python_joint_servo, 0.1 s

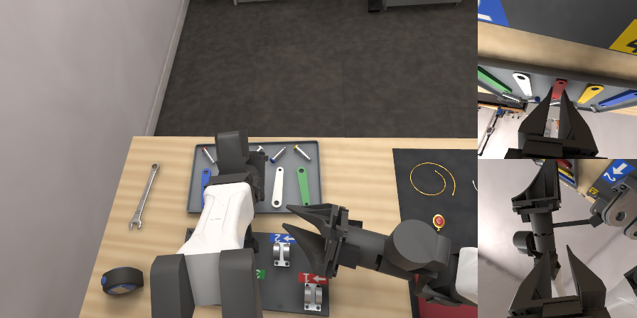R joints 68 29 119 -61 86 -41, 294 225 133, 31 95 4, -71 26 -66, 33. L joints -3 0 134 12 85 -8, 402 306 17, 57 -7 -82, 12 99 0, 18. Camera 82 224 720, 49 14 -86, 0 -99 -16
right.servo_j([1.180, 0.510, 2.083, -1.063, 1.499, -0.714])
right.gripper.move(0.033)
left.servo_j([-0.045, 0.001, 2.333, 0.203, 1.479, -0.134])
left.gripper.move(0.018)

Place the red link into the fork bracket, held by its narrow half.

left.servo_j([-0.070, -0.046, 2.284, 0.320, 1.452, -0.114])
left.gripper.move(0.015)
